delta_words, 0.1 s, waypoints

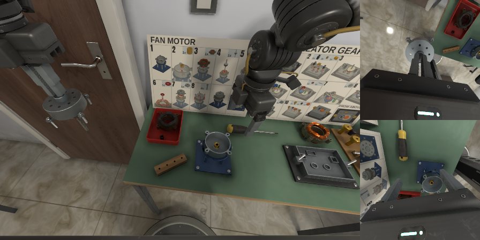R 183 349 298, 0 100 0, 21 0 -98, 98. L -269 207 260, 0 100 0, 100 0 -2, 7. Base. Head 0 50. Camera 509, 0 77 64, 100 0 0

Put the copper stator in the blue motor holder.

R right 0 tipaway 0 L up 1 tipaway 0 close 7 B500500466 E500498
